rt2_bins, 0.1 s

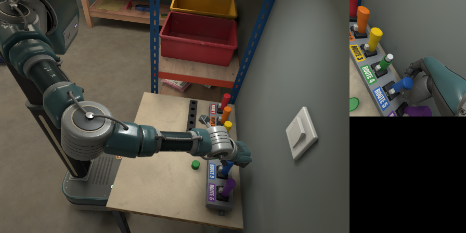R 674 -291 127, 2 2 -100, 91 40 3, 22, tips 15 26 124, 24 62 125, 5 63 124, -10 43 56, -22 42 51. Base. Camera 443 -677 786, 4 66 -75, 100 2 7

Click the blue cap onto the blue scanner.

0 128 128 129 128 128 128 237 128 128 128 128 128 128 128 128 128 128 128 128 128 128 128 128 128 128
